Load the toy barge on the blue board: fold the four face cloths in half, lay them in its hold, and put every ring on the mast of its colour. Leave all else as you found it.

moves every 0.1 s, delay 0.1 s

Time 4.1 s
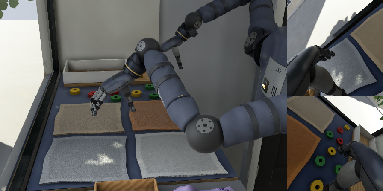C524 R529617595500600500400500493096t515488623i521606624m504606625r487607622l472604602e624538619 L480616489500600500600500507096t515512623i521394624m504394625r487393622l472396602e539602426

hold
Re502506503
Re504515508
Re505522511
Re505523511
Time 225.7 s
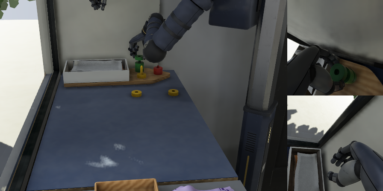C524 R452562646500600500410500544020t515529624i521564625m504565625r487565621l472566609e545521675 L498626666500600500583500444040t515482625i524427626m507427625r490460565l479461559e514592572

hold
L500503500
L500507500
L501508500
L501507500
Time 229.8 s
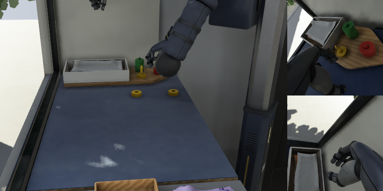C524 R452562646500600500410500544020t515529624i521564625m504565625r487565621l472566609e545521675 L523626629500600500592500462064t515493625i524413626m507414625r490460566l478461560e525597544

L517510474500496500500
L517511474500494500500
L516512474500493500500e512496479
L515512474500493500500
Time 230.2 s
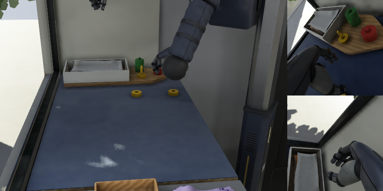C524 R452562646500600500410500544020t515529624i521564625m504565625r487565621l472566609e545521675 L530631617500600500594500467064t515493625i524413626m507414625r490460566l478461560e531596533

L514511475499493500500
L512510478499494500500
L510510482500495500500
L509508485500496500500
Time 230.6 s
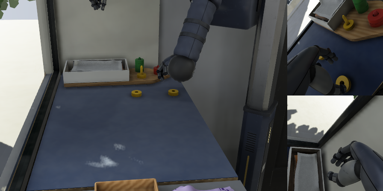C524 R452562646500600500410500544020t515529624i521564625m504565625r487565621l472566609e545521675 L535635607500600500597500476064t515493625i524413626m507414625r490460566l478461560e535594525

L506506488500497500500
L504504492500498500500
L502503496
L501501499
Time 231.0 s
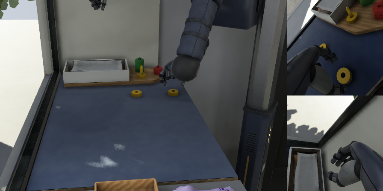C524 R452562646500600500410500544020t515529624i521564625m504565625r487565621l472566609e545521675 L538638603500600500598500480064t515493625i524413626m507414625r490460566l478461560e538592520

hold
hold
L500505500
L500511499
L500515499e498499500
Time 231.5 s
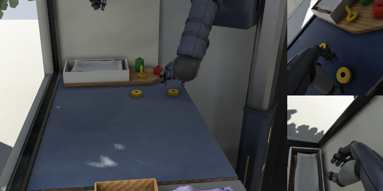C524 R452562646500600500410500544020t515529624i521564625m504565625r487565621l472566609e545521675 L538638603500600500598500480064t515493625i524413626m507414625r490460566l478461560e538592520

L500516500
L500515500
L500513500
L500508499
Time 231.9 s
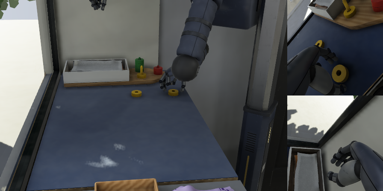C524 R452562646500600500410500544020t515529624i521564625m504565625r487565621l472566609e545521675 L538645602500600500598500480064t515493625i524413626m507414625r490460566l478461560e538592520

hold
hold
hold
Lt500493500i500506500m500508500
Lt500489500i500510500m500512500
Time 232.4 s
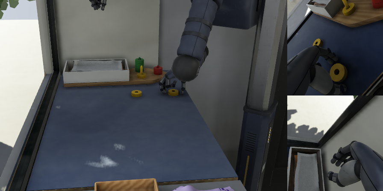C524 R452562646500600500410500544020t515529624i521564625m504565625r487565621l472566609e545521675 L538647602500600500598500480064t515493625i524413626m507414625r490460566l478461560e538592520

Lt500489500i500510500
Lt500497500
Lt500497500i500504500
Lt500497499i499504499m500503499
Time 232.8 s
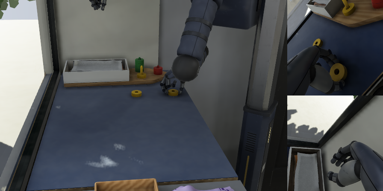C524 R452562646500600500410500544020t515529624i521564625m504565625r487565621l472566609e545521675 L538647602500600500598500480042t515482625i524424626m507425625r490460566l478461560e538592520

Lt500498499i500501499m500501500
Lt500496499i500503499m500502500
Lt500492499i500505500m500503500r500500497l501500498
hold
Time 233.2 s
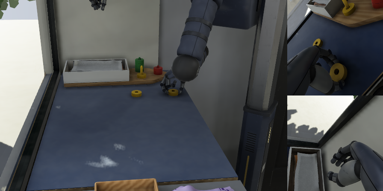C524 R452562646500600500410500544020t515529624i521564625m504565625r487565621l472566609e545521675 L537647602500600500598500480040t515481624i524426625m507426625r490460566l478461560e538592520

Lt501494499r500500497l501500497
Lt501496499i499503499r500500497
Lt501497500m500501499l500499498
L500497500t500498500i500502499r499499499
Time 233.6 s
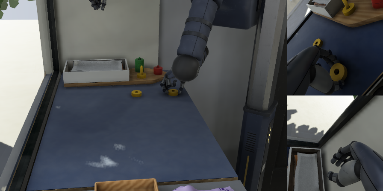C524 R452562646500600500410500544020t515529624i521564625m504565625r487565621l472566609e545521675 L537647602500600500598500480038t515481624i524427626m507427625r491460562l479461557e538592520

L501493500t500498500r499499501l500499500
L501488500t500498500i500501500l500500501
L500483499r500500502l500500502
L499480501
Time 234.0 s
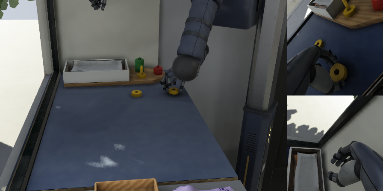C524 R452562646500600500410500544020t515529624i521564625m504565625r487565621l472566609e545521675 L538645602500600500598500480039t515482624i524427625m507427625r490459562l479460556e538592520

L498480504500499499500
L494482511e494507513
L487484519m499500500e492510521
L483487526e493512527
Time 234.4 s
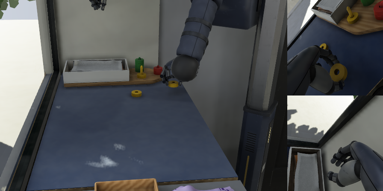C524 R452562646500600500410500544020t515529624i521564625m504565625r487565621l472566609e545521675 L537637603501600500598499481040t515482624i524427625m507427625r490459563l478460558e537593522

L481488530500499500500t500498500r500500501e492513532
L480489530e491511533
L480488528500499501500m501500500e490509531
L480488525e490506529
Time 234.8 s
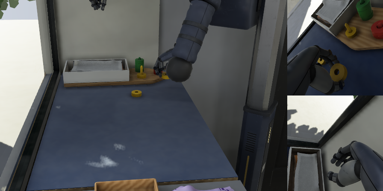C524 R452562646500600500410500544020t515529624i521564625m504565625r487565621l472566609e545521675 L529631616501600500598499482040t515482625i524427625m506427625r490459564l478460558e534598534

L480487523500499500500e489504527
L480487521l500501501
L479487521500499500500t500499500
L478490521
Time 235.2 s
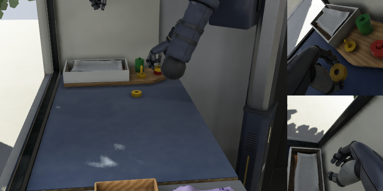C524 R452562646500600500410500544020t515529624i521564625m504565625r487565621l472566609e545521675 L521626626500600500599500483040t515482625i524427625m507427625r490459564l478460558e530600546

L478494521500499500500
L477497521
L477499520501499500500e489496518
L478500518
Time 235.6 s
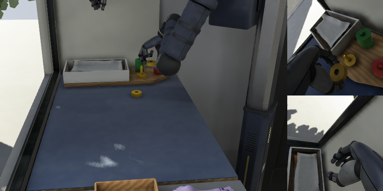C524 R452562646500600500410500544020t515529624i521564625m504565625r487565621l472566609e545521675 L511623636501600499599499485040t515482625i524427625m507427625r490459564l478461559e526600555

L481500515
L485501511
L489501508500500501500
L493500505
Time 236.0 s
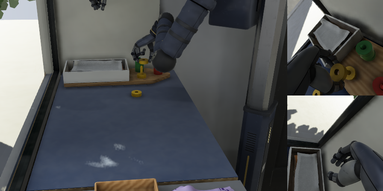C524 R452562646500600500410500544020t515529624i521564625m504565625r487565621l472566609e545521675 L504623642501600500599499485040t515482625i524427625m507427625r490459564l478461559e523598561

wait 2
L500500500
hold
L500503500
L500507499
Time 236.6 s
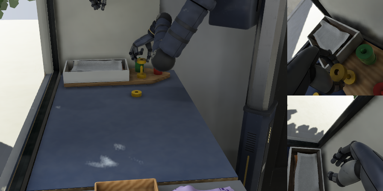C524 R452562646500600500410500544020t515529624i521564625m504565625r487565621l472566609e545521675 L501623644500600500599500485040t515482625i524427625m507427625r490459564l478461559e522598562

L500509498
L500508499
L500506500
L501506500
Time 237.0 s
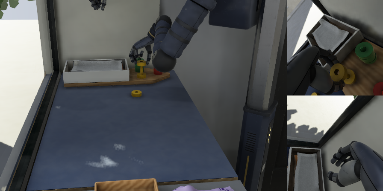C524 R452562646500600500410500544020t515529624i521564625m504565625r487565621l472566609e545521675 L501627643500600500599500485040t515482625i524427625m507427625r490459564l478461559e523598561

L501507500
L500508500
L500506500
hold
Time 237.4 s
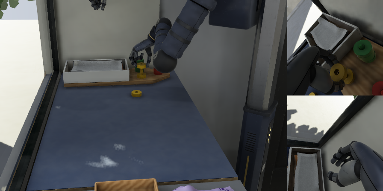C524 R452562646500600500410500544020t515529624i521564625m504565625r487565621l472566609e545521675 L501629643500600500599500485040t515482625i524427625m507427625r490459564l478461559e524599560

hold
hold
L500504500
L500509500
L500512500
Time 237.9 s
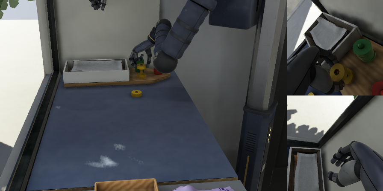C524 R452562646500600500410500544020t515529624i521564625m504565625r487565621l472566609e545521675 L501631643500600500599500485040t515482625i524427625m507427625r490459564l478461559e524599560

L501513500e500500498
L501512500
L500510500
L500506500
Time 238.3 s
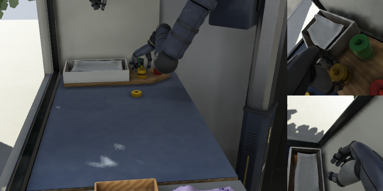C524 R452562646500600500410500544020t515529624i521564625m504565625r487565621l472566609e545521675 L501636643500600500599500485040t515482625i524427625m507427625r490459564l478461559e525599559

hold
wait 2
Lt500499500i500501500
Lt500501500i500499500m500499500
Lt500502500i500498500m500497500
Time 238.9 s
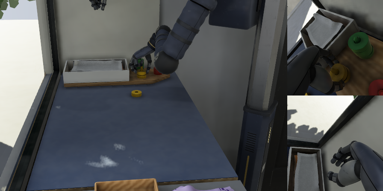C524 R452562646500600500410500544020t515529624i521564625m504565625r487565621l472566609e545521675 L501638643500600500599500485040t515482625i524427625m507427625r490459564l478461559e525600559

Lt500504500i500496500m500496500
Lt500506500i500493500m500494500
Lt500506500i500492500m500493500r500500501
Ll501500501
